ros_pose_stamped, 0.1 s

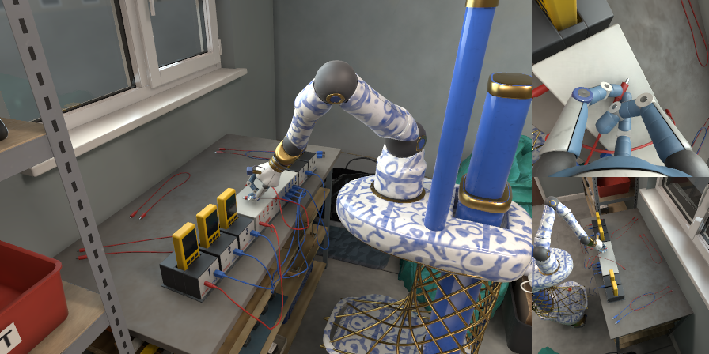R 511 128 855, 58 19 -79, 48 -86 15, 11, tips 0 -5 142, -18 -10 95, -5 14 146. Base. Camera -53 1056 1501, 42 -78 -47, -89 -46 -4
pose: {position: {x: 0.5111, y: 0.1278, z: 0.8550}, orientation: {x: -0.911, y: -0.260, z: -0.321, w: 0.012}}
gripper: {position: 0.0110}
thumb: {thumb_x: 0.0000, thumb_y: -0.0055, thumb_z: 0.1416}
index: {index_x: -0.0179, index_y: -0.0101, index_z: 0.0948}
middle: {middle_x: -0.0052, middle_y: 0.0136, middle_z: 0.1461}
base: {forward: 0.0000, left: 0.0000, turn_left: 0.000}

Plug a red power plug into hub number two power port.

pose: {position: {x: 0.5068, y: 0.1270, z: 0.8757}, orientation: {x: -0.911, y: -0.260, z: -0.321, w: 0.012}}
gripper: {position: 0.0092}
thumb: {thumb_x: 0.0000, thumb_y: 0.0079, thumb_z: 0.1319}
index: {index_x: -0.0178, index_y: -0.0100, index_z: 0.0955}
middle: {middle_x: 0.0033, middle_y: -0.0088, middle_z: 0.1363}
base: {forward: 0.0000, left: 0.0002, turn_left: 0.000}
